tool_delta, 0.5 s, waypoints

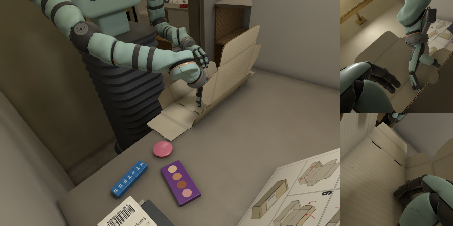R 86 431 572, 1 100 0, 89 -1 45, 63, tips 13 2 104, 18 78 105, 3 77 105. L 77 369 707, 28 75 -60, -32 66 68, 51, tips 13 -5 104, 17 -69 105, 3 -68 105. Base. Camera 1286, -8 63 77, 99 12 0

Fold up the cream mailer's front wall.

R501498512501501500502t501502500i500500500m500508501 L486471532479500500478t500486500i500500500 B500500500
